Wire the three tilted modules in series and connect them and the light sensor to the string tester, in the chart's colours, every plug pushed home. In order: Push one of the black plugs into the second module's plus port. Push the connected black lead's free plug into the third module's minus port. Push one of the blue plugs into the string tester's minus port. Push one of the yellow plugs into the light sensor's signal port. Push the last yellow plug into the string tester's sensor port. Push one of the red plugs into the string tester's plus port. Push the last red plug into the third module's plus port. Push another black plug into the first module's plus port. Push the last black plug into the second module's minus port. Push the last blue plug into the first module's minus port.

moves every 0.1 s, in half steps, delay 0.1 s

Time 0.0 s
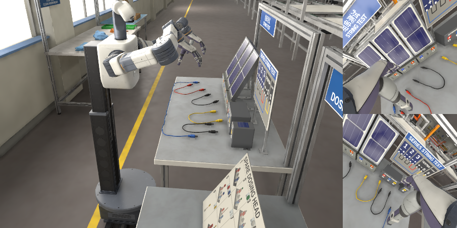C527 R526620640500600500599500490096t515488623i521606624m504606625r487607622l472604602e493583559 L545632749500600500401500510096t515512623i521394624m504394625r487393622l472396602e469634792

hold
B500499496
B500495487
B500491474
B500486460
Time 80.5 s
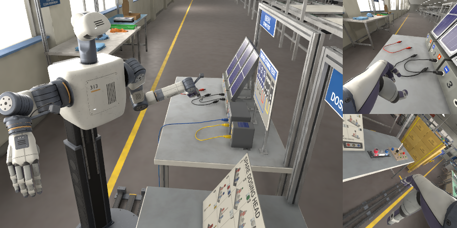C527 R401639413500600500540500408096t515488623i521606624m504606625r487607622l472604602e312617445 L548694692557579522537499407026t515482624i515425625m507456574r490460566l479461560e452678637

L487500531502496501500
L493500517
hold
hold
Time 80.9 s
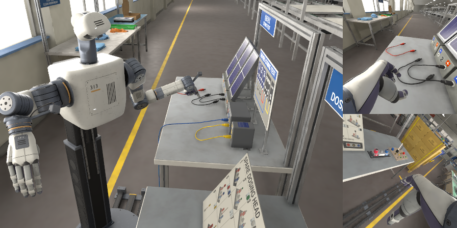C527 R401639412500600500540500408096t515488623i521606624m504606625r487607622l472604602e312616445 L545694700556579525541500409026t515482624i515425625m507456574r490460566l479461560e452677638

hold
B498503500
B494509500
B487519500
B480528500
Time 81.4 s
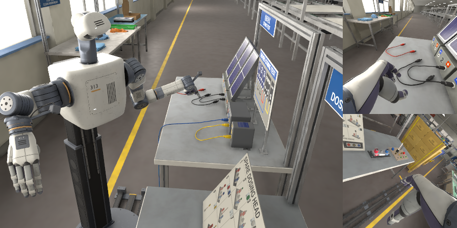C527 R401639413500600501540500408096t515488623i521606624m504606625r487607622l472604602e312616447 L545694701556579525541500409026t515482624i515425625m507456574r490460566l479461560e452677640

B473537500
B469545500
B466550499
B463552499
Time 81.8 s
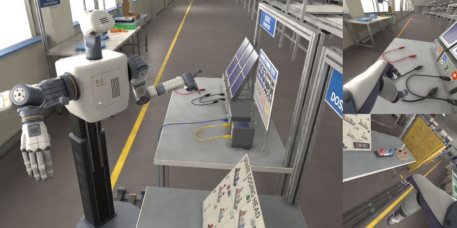C527 R403639432500600500540500408096t515488623i521606624m504606625r487607622l472604602e314616465 L547694720556579525541500409026t515482624i515425625m507456574r490460566l479461560e454677658

B461554500
B462554500
B464551500
B467546500
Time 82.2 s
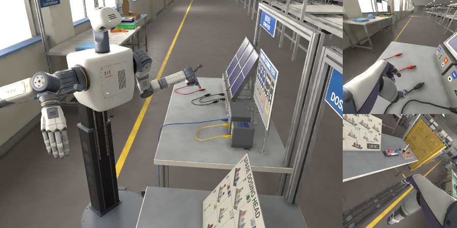C527 R406639460500600500540500408096t515488623i521606624m504606625r487607622l472604602e317616493 L551694748556579525541500409026t515482624i515425625m507456574r490460566l479461560e457677686

B471541500
B476534499
B483524499
B490515500
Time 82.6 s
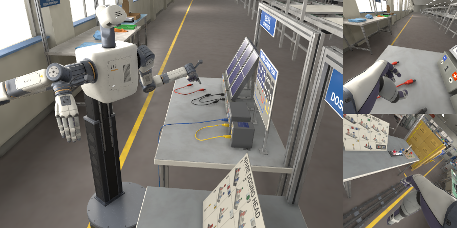C527 R409638483500600500540500408096t515488623i521606624m504606625r487607622l472604602e319616515 L553695770556579525540500409026t515482624i515425625m507456574r490460566l479461560e460677708

hold
hold
hold
hold
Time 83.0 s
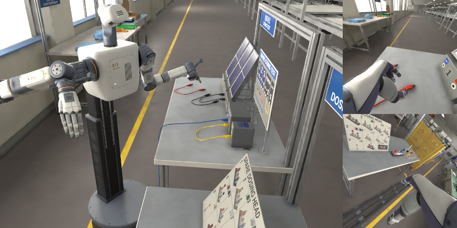C527 R409638487500600500540500408096t515488623i521606624m504606625r487607622l472604602e320616520 L554694774556579525540500409026t515482624i515425625m507456574r490460566l479461560e460677713

hold
hold
hold
hold
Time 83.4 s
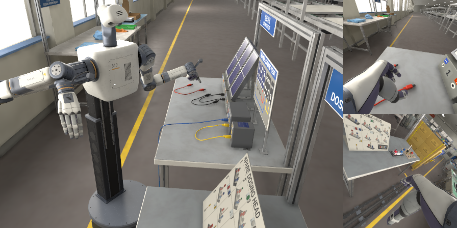C527 R409638487500600500540500408096t515488623i521606624m504606625r487607622l472604602e320616520 L554694774556579525540500409026t515482624i515425625m507456574r490460566l479461560e460677712

hold
hold
hold
L504512502
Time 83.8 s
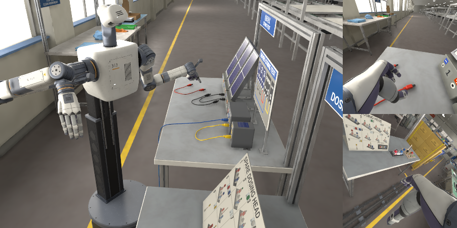C527 R409639487500600500540500408096t515488623i521606624m504606625r487607622l472604602e320616520 L554694774556579525540500409026t515482624i515425625m507456574r490460566l479461560e460677713

L506524502
L511540505
L512550507
L512546507500502500500
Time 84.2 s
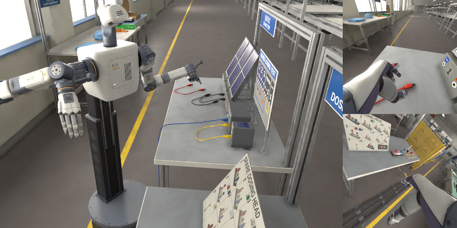C527 R409639487500600500540500408096t515488623i521606624m504606625r487607622l472604602e320616520 L555698775556579525540500409026t515482624i515425625m507456574r490460566l479461560e461677712

L508534506
L504518502
hold
hold
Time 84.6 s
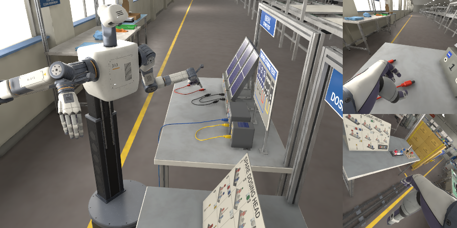C527 R409639487500600500540500408096t515488623i521606624m504606625r487607622l472604602e320616520 L557706776556579524540500408026t515482624i515425625m507456574r490460566l479461560e463679710

L500500500
hold
L506504507t500495500i500505500e504494506
L513508514e514492508
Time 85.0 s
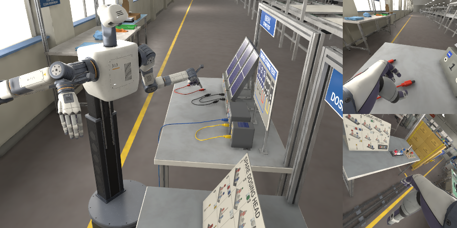C527 R409639487500600500540500408096t515488623i521606624m504606625r487607622l472604602e320616520 L557706776556579524540500408026t515481624i515425625m507456574r490460566l479461560e463679710

L519516521500498500500t500495500i500505500e525492508
L523526523t500496500i500505500
L520532519t500496500i500505500
L515534515t500496500i500505500
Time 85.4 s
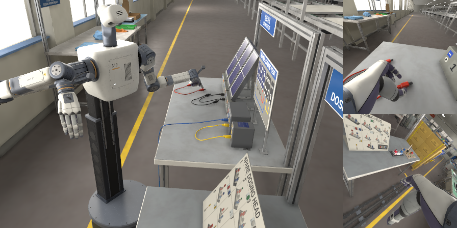C527 R409639487500600500540500408096t515488623i521606624m504606625r487607622l472604602e320616520 L561710780556579525541500409017t515476625i515431625m507456574r490460566l479461560e467677711

L508530508t500495500i500505500
L503524503t500495500i500505500
L500516500t500495500i500505500
L500508500t500495500i501505500
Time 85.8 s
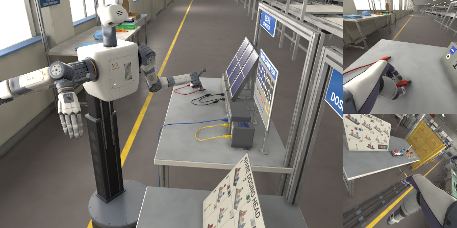C527 R409639487500600500540500408096t515488623i521606624m504606625r487607622l472604602e320616520 L562715781556579525541500409009t515470625i515437626m507456574r490460566l479461560e470678711

Lt500495500i501505500
Lt500499500i500502500
Lt501488496i502512496m500500499r500500498l500500498
Lt502477491i504523490m500500497r500500497l500500497
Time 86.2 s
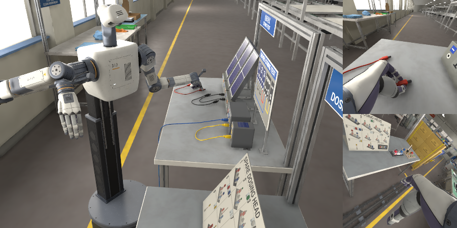C527 R409639487500600500540500408096t515488623i521606624m504606625r487607622l472604602e320616520 L562715781556579525541500409005t515468625i516440626m507456574r490460566l479461560e470678710

Lt504469486i506529485l501500497
Lm500500497r500500497l501499497
Li506529485m500500497r500500497
L500498500m500500497l500500498
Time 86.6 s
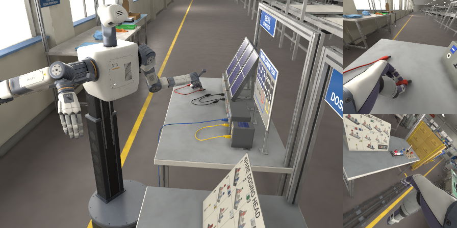C527 R409639487500600500540500408096t515488623i521606624m504606625r487607622l472604602e320616520 L562716781556579525541500409002t515466624i516441625m507456571r490460563l479461556e470678710

L498488499m500500497r500500497l500500498
L496474498
L495454496m500500497r500500497l500499498e488492512
L493436491e487488516
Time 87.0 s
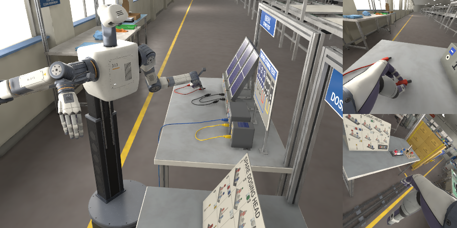C527 R409639487500600500540500408096t515488623i521606624m504606625r487607622l472604602e320616520 L562712781556579525541500409002t515466624i516441625m507456567r490460559l479460554e469678711

L494416482502502501500e484486517
L496404472504504502500m500500497r500499498l500499498e487486516
L502394460515506506500e490486518
L508394449524508510500e497484518
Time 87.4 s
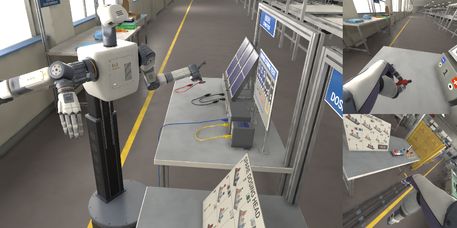C527 R409639487500600500540500408096t515488623i521606624m504606625r487607622l472604602e320616520 L561696777556579526539502408003t515466624i516441625m507456564r490459557l478459552e466675714

L513398438529508512500m500499499r499498499l500499499e505482519
L516402431529508512500e512480518
L518406425531508513500e520478519
L521408424532508511500e526474522
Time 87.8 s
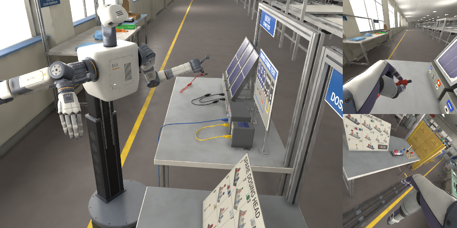C527 R409639487500600500540500408096t515488623i521606624m504606625r487607622l472604602e320616520 L563676765552577538533523409003t515466624i516441625m507455563r490458556l478458551e467672717

L521410420532508511500e532470522
L519414415530508511500e536468522
L513424408521508507500e541474515
L509434402512508503500e546480509
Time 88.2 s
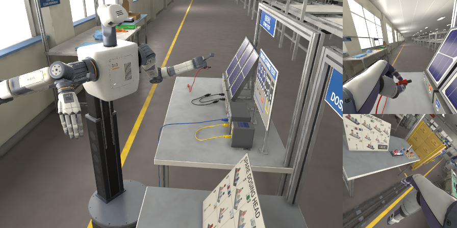C527 R409639487500600500540500408096t515488623i521606624m504606625r487607622l472604602e320616520 L566658749549571551526544414003t515466624i516441625m507455563r490458556l478458551e473666721

L503448395504508502500e550498489
L499462389502508501500e555524462
L495478383500508500500e555554432
L493490382500508500500e552580398
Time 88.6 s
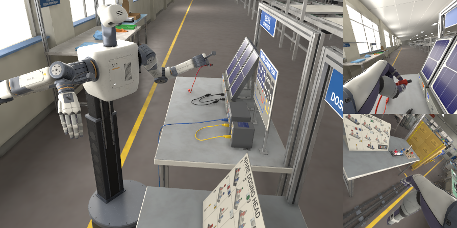C527 R409639487500600500540500408096t515488623i521606624m504606625r487607622l472604602e320616520 L566648728551569551521547415003t515466624i516441625m507455563r490458556l478458551e482666720

L490496379498508499500e547586372
L489500378498508499500e540578363
L489500378500508500500e534562369
L488500380500508500500e528548373
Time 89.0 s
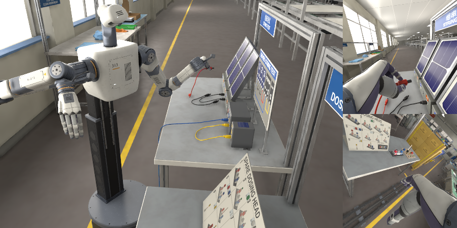C527 R409639487500600500540500408096t515488623i521606624m504606625r487607622l472604602e320616520 L564648705554570548517547413003t515466624i516441625m507455563r490457556l478458551e491681698

L488500380500508500500e518538371
L487502382500508500500e504534361
L487502382500508500500e491528351
L488500380500506500500e487518362
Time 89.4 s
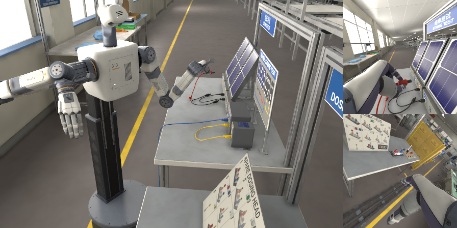C527 R409639487500600500540500408096t515488623i521606624m504606625r487607622l472604602e320616520 L561648681556570545512547412003t515466624i516441625m507455563r490457556l478458551e494690672

L488500380500506500500e487504386
L490502381500508500500e479500391
L489506382500508500500e473498404
L490516385498508499500e474496422
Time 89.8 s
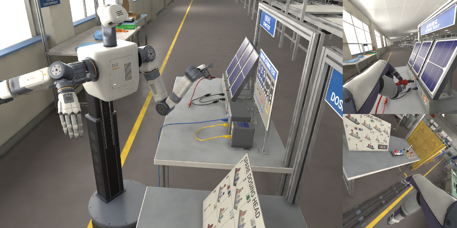C527 R409639487500600500540500408096t515488623i521606624m504606625r487607622l472604602e320616520 L559648658558570542508547412003t515466624i516441625m507455563r490457556l478458551e491692648

L495542404491508501500
L503574432480508500500
L510600472472508499500e448516511
L514610508468508499500e449522544
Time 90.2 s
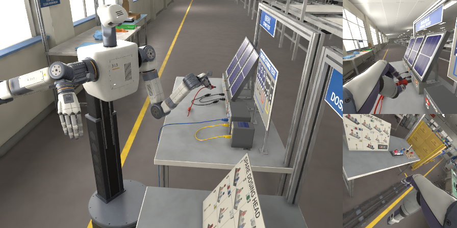C527 R409639487500600500540500408096t515488623i521606624m504606625r487607622l472604602e320616520 L558658640560572534503540408003t515466624i516441625m507455563r490458556l478458551e484692636

L518614534466508499500e446522555
L521610543465508500500e441518551
L523610544465508500500e442514545
L528608542467508501500e451510540
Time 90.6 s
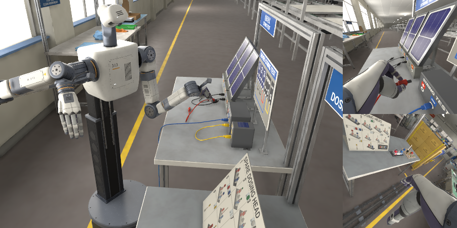C527 R409638487500600500540500408096t515488623i521606624m504606625r487607622l472604602e320616520 L562680645562577514499518402003t515466624i516441625m507455563r490457556l478458551e474696645

L535602534471508501500e476508551
L546592526478506501500e508502573
L554570512e540496580
L556548502496502500500e555490565
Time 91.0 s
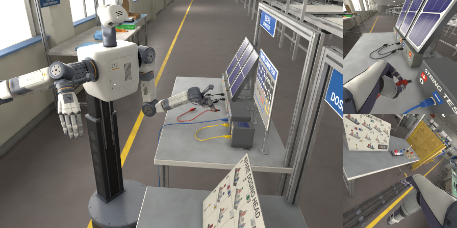C527 R409639487500600500540500408096t515488623i521606624m504606625r487607622l472604602e320617520 L569699650562579497494501400003t515466624i516441625m507455563r490457556l478458551e469697655

L545528495e550490541
L532514496e537492524
L516504498
L506500500
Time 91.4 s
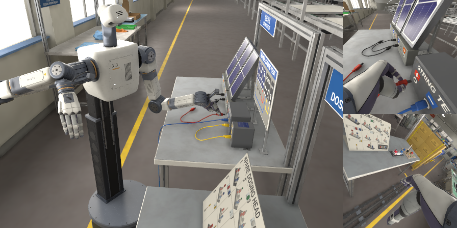C527 R409639487500600500540500408096t515488623i521606624m504606625r487607622l472604602e320616520 L578705650562579496494500400003t515466624i516441625m507455563r490457556l478458551e478696665

hold
hold
hold
L509500499
L518502499500502500500
